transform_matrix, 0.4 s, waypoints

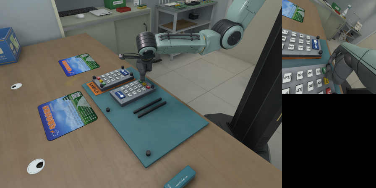R 594 -32 40, 1 -1 -100, -12 -99 0, 1, tips 21 41 129, 24 69 131, 8 54 76, -13 52 68. Base. Camera 656 705 522, -6 -78 -62, -100 9 -2
matrix: 0.993 -0.121 0.013 0.594 -0.121 -0.993 -0.006 -0.032 0.014 0.005 -1.000 0.040; gripper: 0.001; thumb: 0.021 0.041 0.129; index: 0.024 0.069 0.131; middle: 0.008 0.054 0.076; ring: -0.013 0.052 0.068
base: 0.000 0.000 0.000

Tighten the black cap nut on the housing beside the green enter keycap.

matrix: 0.998 -0.066 0.000 0.594 -0.066 -0.998 -0.002 -0.032 0.000 0.002 -1.000 0.039; gripper: 0.000; thumb: 0.022 0.043 0.128; index: 0.024 0.067 0.130
